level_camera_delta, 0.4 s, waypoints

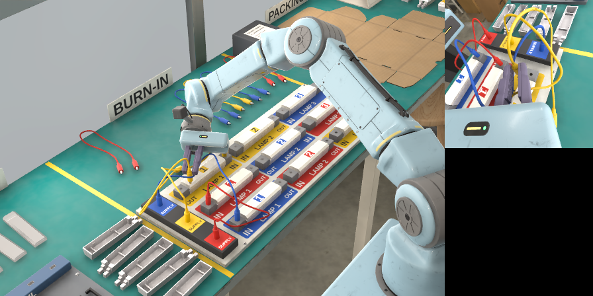R -107 869 1065, -16 36 -92, -98 0 18, 10. Base. Camera 1750, -2 61 79, 100 4 0

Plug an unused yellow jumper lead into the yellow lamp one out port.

R480509502500500499490
